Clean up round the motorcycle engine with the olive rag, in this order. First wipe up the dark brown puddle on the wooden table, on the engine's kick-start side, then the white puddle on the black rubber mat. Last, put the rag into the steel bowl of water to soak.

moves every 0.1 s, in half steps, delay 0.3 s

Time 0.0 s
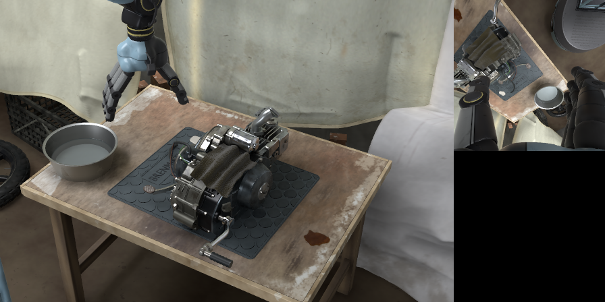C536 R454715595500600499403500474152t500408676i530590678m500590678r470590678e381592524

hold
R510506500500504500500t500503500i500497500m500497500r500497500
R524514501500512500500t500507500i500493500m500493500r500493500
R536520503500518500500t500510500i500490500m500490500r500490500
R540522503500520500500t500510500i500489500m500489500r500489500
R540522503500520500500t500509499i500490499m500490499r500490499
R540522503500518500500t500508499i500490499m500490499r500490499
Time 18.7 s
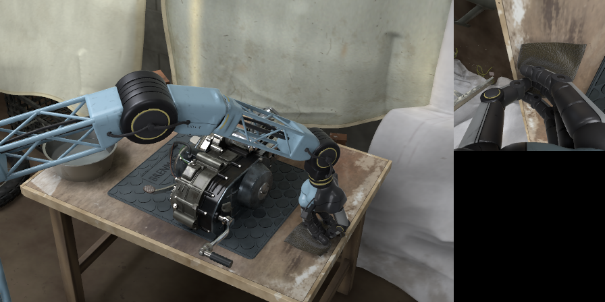C536 R570803575519598502422514561000t500492674i530491673m500514681r470493673e460682539

R469504455
R478502447
R502502461
R526504490
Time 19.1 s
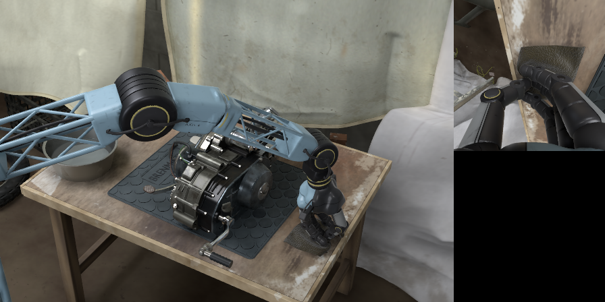C536 R567803571519598502422514560000t500492674i530491673m500514681r470493673e459676537

R538504517
R537504541
R522502550
R496502538
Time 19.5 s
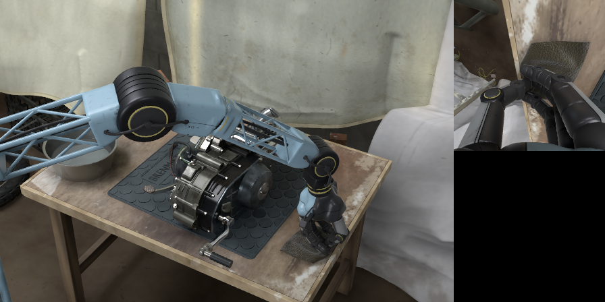C536 R569803568518598502422513561000t500492674i530491673m500514681r470493673e460677534

R473502512
R461502482
R460500464
R472480474
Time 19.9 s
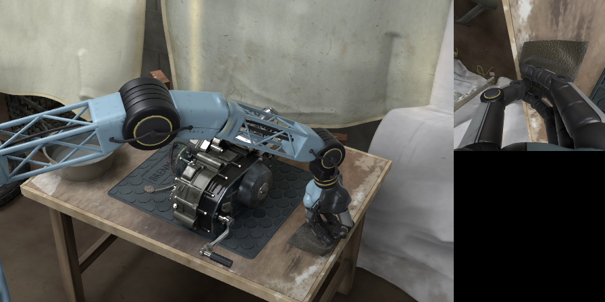C536 R572803575518598501422514561000t500492674i530491673m500514681r470493673e461686539

R486456502
R493430525t500516492i500501501m500479492r500501501
R494414531t500511495i500504502m500482493r500503502
R493404532t500506497i500506503m500485494r500506503
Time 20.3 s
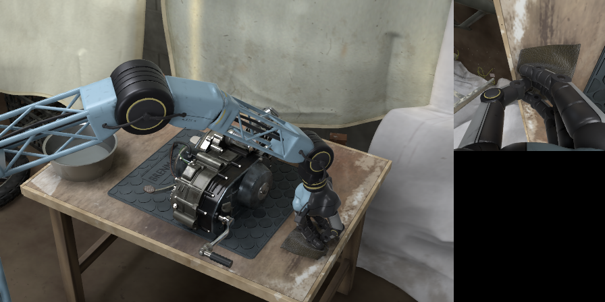C536 R565799571519598502422514560000t500492674i530491673m500514681r470493673e458672537

R489404537t500507497m500484494r500505502
R485406539i500503501r500503501
R482408537t500506497m500485494
R477408536t500509496i500499500m500484494
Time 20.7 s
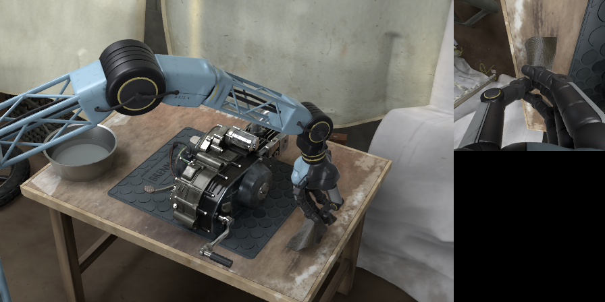C536 R564782577519598502422514561000t500491674i530495675m500514681r470496675e455664538

R475410539t500506497i500501500m500485494
R473410538t500509496i500499500m500484494r500499500
R475412536t500511495i500498499m500482493r500498499
R475418536t500510495i500499499m500483493r500499499
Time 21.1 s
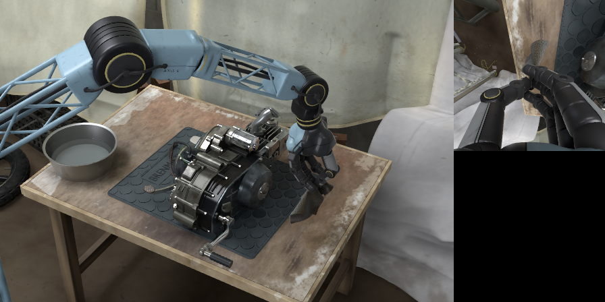C536 R560763585519598502422514561000t500491674i530496675m500514681r470498675e449653541

R477428533t500507496i500501500m500484494r500501500
R483444522t500508496i500501501r500501501
R488460516t500506497i500502501m500485494r500502501
R494480508
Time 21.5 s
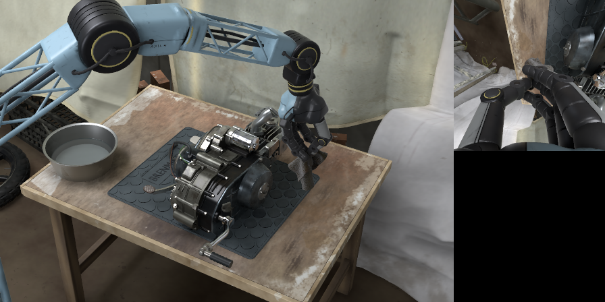C536 R555745593519598501422514561000t500491674i530495674m500514681r470496674e442644544

R498494503
hold
hold
hold
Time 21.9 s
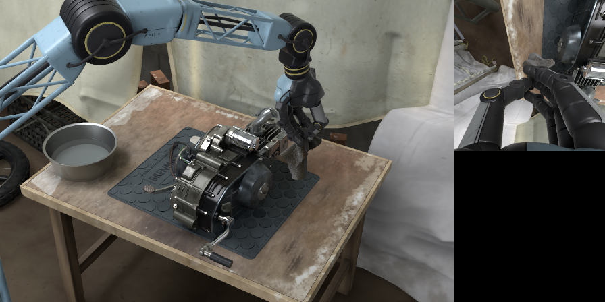C536 R552738595519598501422514561000t500491674i530497675m500514681r470498675e439640545

hold
hold
hold
R500500500
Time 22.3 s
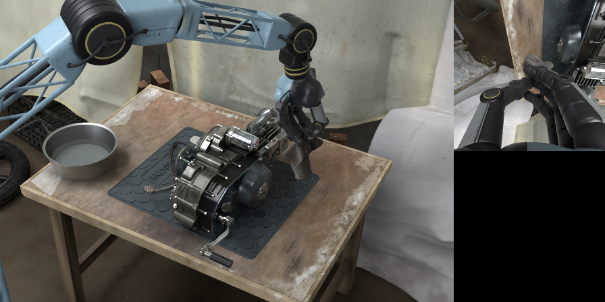C536 R552738596518598501422514561000t500491674i530497676m500514681r470499675e439640545

hold
hold
hold
hold
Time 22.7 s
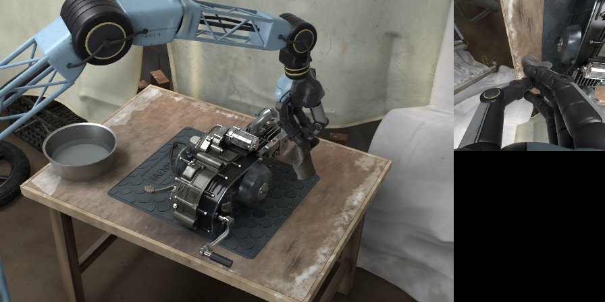C536 R553738596518598501422514561000t500491674i530497676m500514681r470499675e440640545

hold
hold
hold
hold
